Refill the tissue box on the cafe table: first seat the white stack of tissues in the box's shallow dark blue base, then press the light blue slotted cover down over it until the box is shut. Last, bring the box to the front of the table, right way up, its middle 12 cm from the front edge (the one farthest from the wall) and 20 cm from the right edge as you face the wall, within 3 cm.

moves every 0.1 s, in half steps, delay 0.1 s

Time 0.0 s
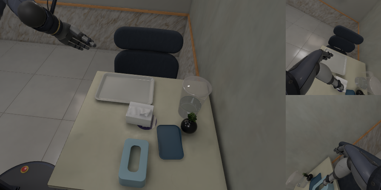C547 R461621261569526568570500429096t515488623i521606624m504606625r487607622l472604602e367676228 L454597407581558501532457416096t515512623i521394624m504394625r487393622l472396602e366560437

hold
Lt500501499i500498499
Lt500508497i500491496m500495498r500498499
Lt499515492i500484491m500490494r500492495l499495497
Lt501520487i500478485m500481487r500485490l499489492
Lt502518486m500481486r500483488l498482484
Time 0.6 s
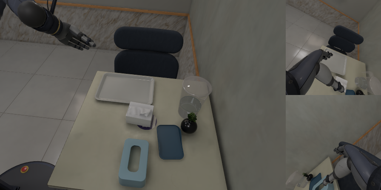C547 R461621261569526568570500429096t515488623i521606624m504606625r487607622l472604602e367676228 L454597407581558501532457416096t515519620i521389622m504389623r487391620l472395602e366560437

Lt500511490i500489489l499486487
Lt499506494m500493494r500492494
Lr500494495l499496495
Lt500499500i500501501m500501501r500498498l500499499
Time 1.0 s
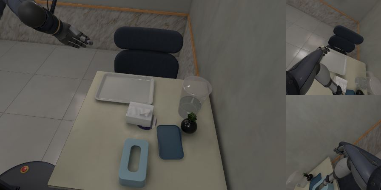C547 R461621261569526568570500429096t515488623i521606624m504606625r487607622l472604602e367676228 L454597407581558501532457416096t515536607i521371608m504371609r487374608l470378587e366560437

L511512497488494498500t500495505i500506505m500505505r500505504l501503504
L530534491468484496500r500505504
L546552486450478496500i500506504m500506504r500504504
L551558484436474497500t500496503i500503502
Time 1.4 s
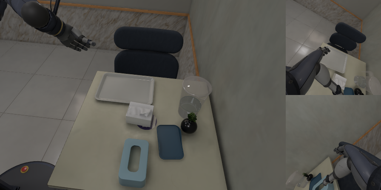C547 R461621261569526568570500429096t515488623i521606624m504606625r487607622l472604602e367676228 L456600406582557499536447423096t515533610i521375611m504374612r487375609l471380589e368561437

L549558485427472497500t500498501r500501501
L546554486425470496500t500490505i500506503m500503501
L543550487423470495500t500499501i500499500m500499500
L539546487423472495500t500494504i500503502m500502501
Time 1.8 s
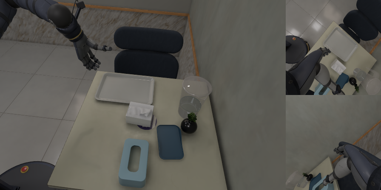C547 R461622261569526568570500429096t515488623i521606624m504606625r487607622l472604602e367676228 L467613402584552488546418467096t515529613i521379614m504378614r487376611l471380590e374569440

L533542488423470495500t500504498i500497499m500499500
L531538489424468494500
L526534489424466494500
L524532488426464494500
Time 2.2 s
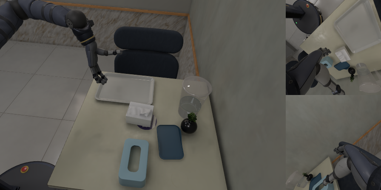C547 R461622261569526568570500429096t515488623i521606624m504606625r487607622l472604602e367676228 L475621399589541482544414526096t515527614i521378614m504378615r487377611l471380590e373584445

L523528487428464495500
L520528488428462495500
L519526490428462495500
L517524489428462495500
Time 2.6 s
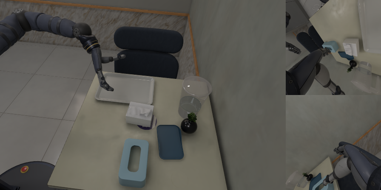C547 R461622261569526568570500429096t515488623i521606624m504606625r487607622l472604602e367676228 L481627397595530489527442577096t515529613i521378614m504378615r487377611l471380590e370599447

L516524486428462495500e479550500
L516524486427462493500
L517524489428460491500
L517522489430458490500
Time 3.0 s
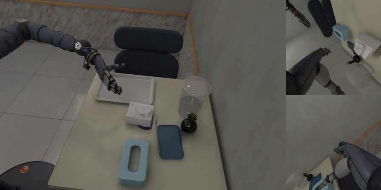C547 R461622261569526568570500429096t515488623i521606624m504606625r487607622l472604602e367676228 L485632395597525502500490600096t515529613i521378614m504378615r487377611l471380590e366610447

L516522486430458490500
L515520485430458490500
L517518484432456491500
L517518484436452493500
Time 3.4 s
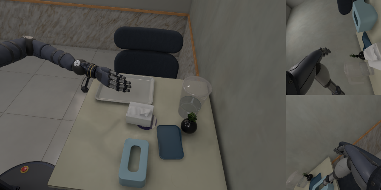C547 R461621261569526568570500429096t515488623i521606624m504606625r487607622l472604602e367676228 L488637394595525520471541586096t515529613i521378614m504378615r487377611l471380590e365630442

L516518486437452496500
L518516487436452497500e534608411
L519514490435450499500e543600398
L519514490436450502500e551590387
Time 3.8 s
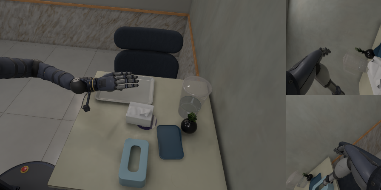C547 R461621261569526568570500429096t515488623i521606624m504606625r487607622l472604602e367675228 L492642392585537537449575542096t515529613i521378614m504378615r487377611l471380590e370653427

L519516490435454504500e557574381
L521516491434454505500e562556379
L520518492433454507500e567536379
L523520492433456507500
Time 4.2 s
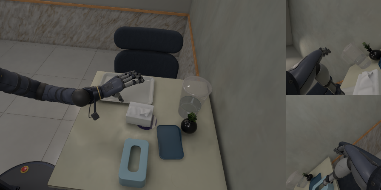C547 R461622261569526568570500429096t515488623i521606624m504606625r487607622l472604602e367676228 L495646390569559540442580483096t515529613i521378614m504378615r487377611l471380590e382669402

L524522493432456504500
L525528491432456504500e566488410
L525532491436454505500e567470454
L527536492444452504500e568460482
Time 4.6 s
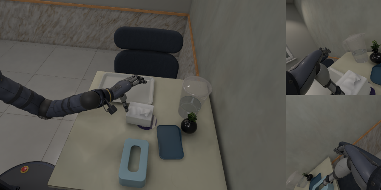C547 R461622261569526568570501429096t515488623i521606624m504606625r487607622l472604602e367676228 L500652387555580524453554430096t515529613i521378614m504377615r487377611l471380590e396671379

L527536492452454506500e562456490
L525534491461460509500e555458486
L516522495477472508500e537472486
L506510497e515488490
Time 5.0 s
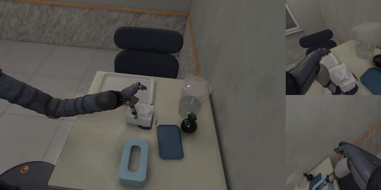C547 R461621261569526568570500429096t515488623i521606624m504606625r487607622l472604602e367675228 L505660385546588510480521404096t515529613i521378614m504377615r487377611l471380590e409662375

hold
hold
L499504502
L500518504498500499500
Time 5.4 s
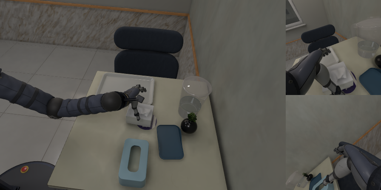C547 R461621261569526568570500429096t515488623i521606624m504606625r487607622l472604602e367675228 L506662384544589509484518403096t515529613i521378614m504377615r487377611l471380590e411661374

L503536506
L510552503e491506518
L517560498e496500520
L517556498e498500508
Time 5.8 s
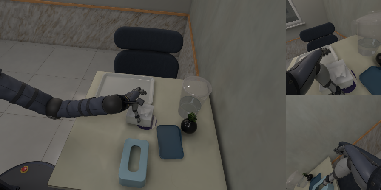C547 R461622261569526568570500429096t515488623i521606624m504606625r487607622l472604602e367675228 L507668385544589508484517403096t515529613i521378614m504377615r487377611l471380590e410662375

L514542496
L506522497
hold
hold
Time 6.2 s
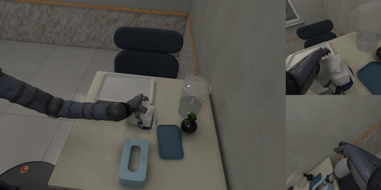C547 R461622261569526568570500429096t515488623i521606624m504606625r487607622l472604602e367675228 L510678384544589508485517403096t515529613i521378614m504377615r487377611l471380590e409662376

L500500500
Lt492500501m500506507r499506506
Lt484491505m500512506r500514507
Lt484480508m500516505r499518507
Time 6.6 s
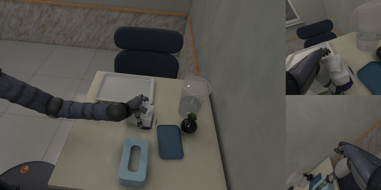C547 R461622261569526568570500429096t515488623i521606624m504606625r487607622l472604602e366675228 L510678384544589508484517403096t511529614i521378614m504380618r487379614l471380590e409662376

Lt490476507m500519504r499519506
Lt499470506m500516503r500519504
Lt503474504m500514503r501519502
Lt502478502m500515502r501519501
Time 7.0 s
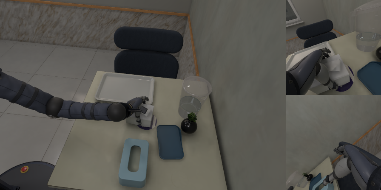C547 R461622261569526568570500429096t515488623i521606624m504606625r487607622l472604602e366675228 L510678384544589508484517403096t499504622i521378614m504399623r486400621l471380590e409662376

Lt497480501m500516501r501519501
Lt495480501m499517500r501519500
Lm499518499r501519500
Lm500519498r501519499
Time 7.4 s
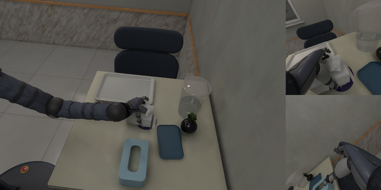C547 R461621261569526568570500429096t515488623i521606624m504606625r487607622l472604602e367675228 L510678384544589509484517403096t499504622i521378614m503407624r486407621l471380590e409662376

Lm500518498r501518499
hold
hold
L500480500
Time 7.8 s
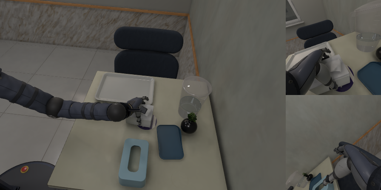C547 R461621261569526568570500429096t515488623i521606624m504606625r487607622l472604602e366675228 L510677384544589509484517403096t498505622i521378614m503412624r486412621l471380590e409662376

L503458499500504500500
L511444492500516500500
L516446483500530500500
L519460476500536500500
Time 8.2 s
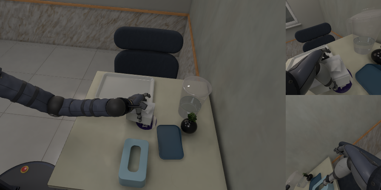C547 R461622261569526568570501429096t515488623i521606624m504606625r487607622l472604602e366675228 L511669383545589505477517404096t497506621i521378614m503412625r486413621l471380590e411661377

L525474470500536500500
L529486468500536500500
L529494468498536499500
L528500469498536499500
